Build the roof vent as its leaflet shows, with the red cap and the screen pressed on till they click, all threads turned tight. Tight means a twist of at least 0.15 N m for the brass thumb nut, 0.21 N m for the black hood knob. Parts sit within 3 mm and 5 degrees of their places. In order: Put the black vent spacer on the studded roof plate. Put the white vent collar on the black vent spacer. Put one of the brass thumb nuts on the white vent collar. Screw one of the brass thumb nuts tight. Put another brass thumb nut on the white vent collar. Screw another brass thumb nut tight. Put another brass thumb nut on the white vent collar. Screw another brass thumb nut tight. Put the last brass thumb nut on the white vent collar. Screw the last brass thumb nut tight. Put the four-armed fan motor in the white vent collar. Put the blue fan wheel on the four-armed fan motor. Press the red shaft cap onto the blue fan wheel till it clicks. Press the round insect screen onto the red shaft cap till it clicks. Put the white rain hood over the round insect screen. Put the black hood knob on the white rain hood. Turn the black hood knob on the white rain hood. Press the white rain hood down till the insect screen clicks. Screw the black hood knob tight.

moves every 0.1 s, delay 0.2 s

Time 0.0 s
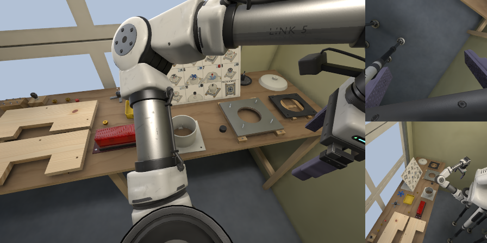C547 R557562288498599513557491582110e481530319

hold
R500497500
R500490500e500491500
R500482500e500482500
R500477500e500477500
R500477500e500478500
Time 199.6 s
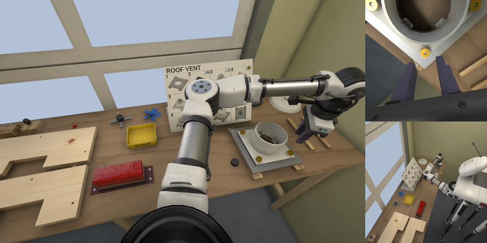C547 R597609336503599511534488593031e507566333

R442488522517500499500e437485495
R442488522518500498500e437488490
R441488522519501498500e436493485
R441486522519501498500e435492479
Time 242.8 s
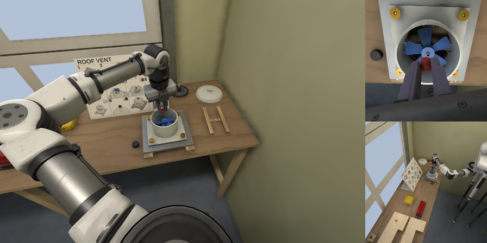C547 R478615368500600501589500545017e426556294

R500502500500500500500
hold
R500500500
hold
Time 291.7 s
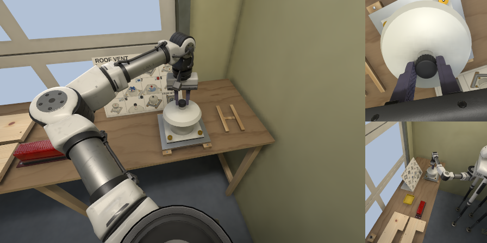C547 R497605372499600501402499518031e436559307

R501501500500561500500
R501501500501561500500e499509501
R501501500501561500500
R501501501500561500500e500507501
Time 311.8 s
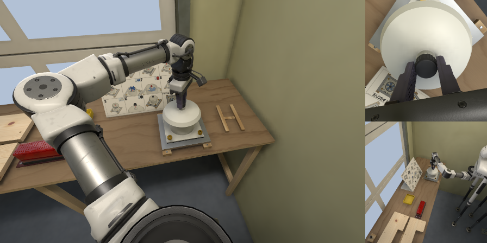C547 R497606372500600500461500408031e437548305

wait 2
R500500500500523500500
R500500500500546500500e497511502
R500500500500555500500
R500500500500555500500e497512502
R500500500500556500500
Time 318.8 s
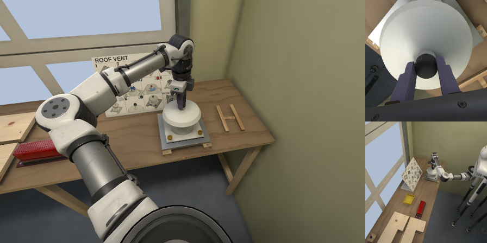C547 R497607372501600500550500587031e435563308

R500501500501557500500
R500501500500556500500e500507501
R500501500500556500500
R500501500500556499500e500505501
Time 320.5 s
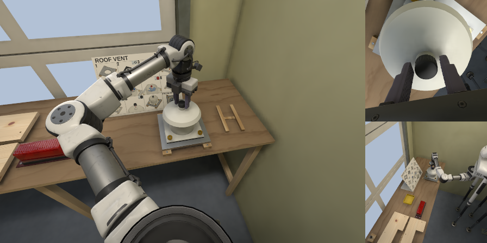C547 R497607372500600500587500450041e435568309

R500500500499440500500
R500499500499439500500e500490498
R500500500500443500460
R500500500500464500500
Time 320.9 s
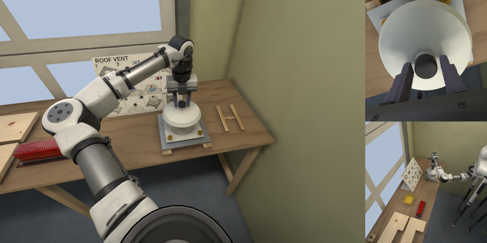C547 R497607372501600500595499530041e435565308

hold
R500500500500498500500
hold
hold
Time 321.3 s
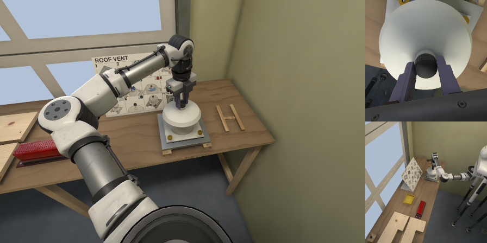C547 R497607372501600500574499568031e435564308

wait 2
R500500500500506500500
R500500500500512500500
R500500500500514500500
R500500500500514500500e500499500
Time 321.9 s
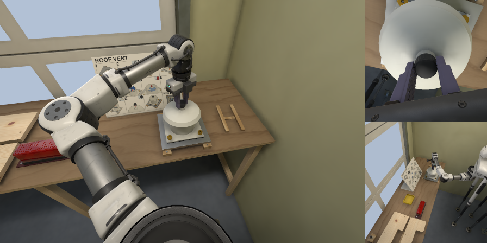C547 R497607372501600500579499562031e435564308

R500500500500500500500
hold
hold
hold
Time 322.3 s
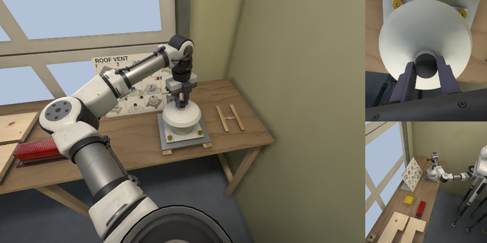C547 R497607372501600500582499557031e435564308

hold
R500500500500500500500
R500500500500504500500
R500500500500508500500
R500500500500507500500
hold
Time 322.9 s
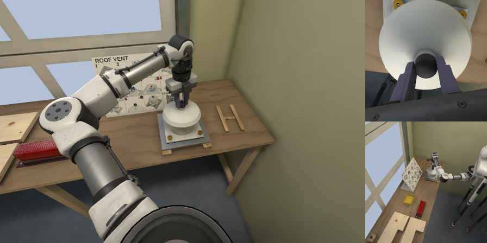C547 R497607372501600500584499554031e435565308

hold
R500499500
hold
hold
R500499500500501500511
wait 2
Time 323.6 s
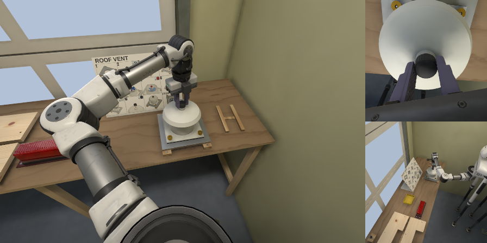C547 R497607372501600500586499552031e435565308

hold
hold
R500500500
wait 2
R500482500502500500500
R500465500505500500500
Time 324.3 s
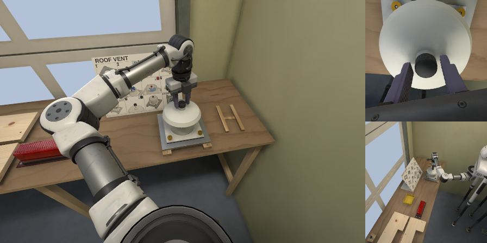C547 R497607372501600500586499551042e435565308

R500456495512500500500
R500456488519500500500e483480476
R499460478522500500500e476482467
R499467471522500500500e476488465
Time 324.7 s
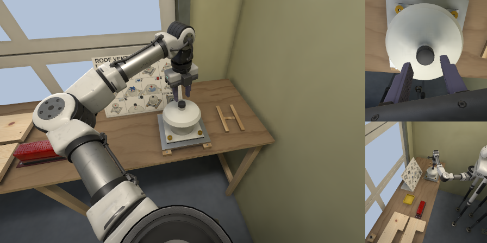C547 R497592370501599512586493550042e432558303

R500476472517500500500e480493470
R500485478511500500500
R500492488
hold
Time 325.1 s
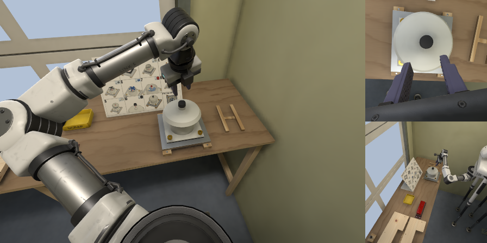C547 R497579359500592540586479547042e424553290

hold
R500501500500501500500
hold
R500500500
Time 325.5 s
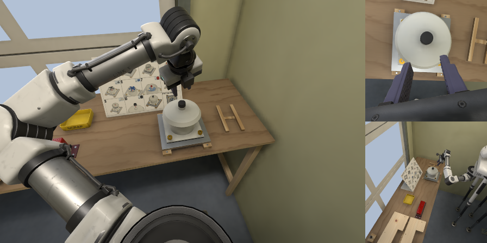C547 R497578357500591542586478546042e423553290

hold
hold
hold
hold
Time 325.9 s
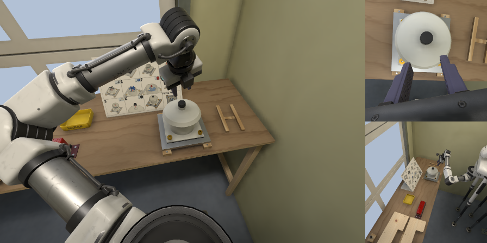C547 R497578357501591542586478545042e423554290

hold
hold
hold
hold
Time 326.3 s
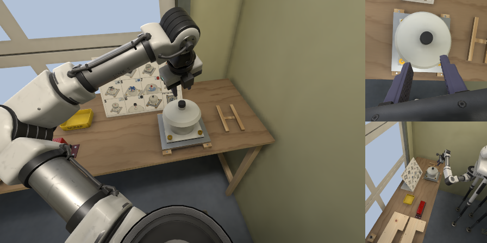C547 R497578357501591542586478545042e423554290

hold
hold
hold
hold
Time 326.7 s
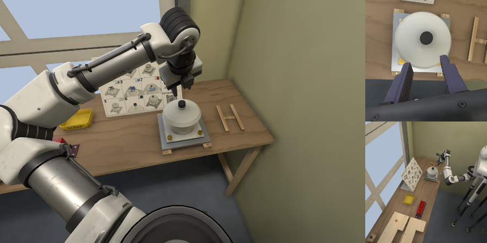C547 R497578357501591542586478545042e423554290

done
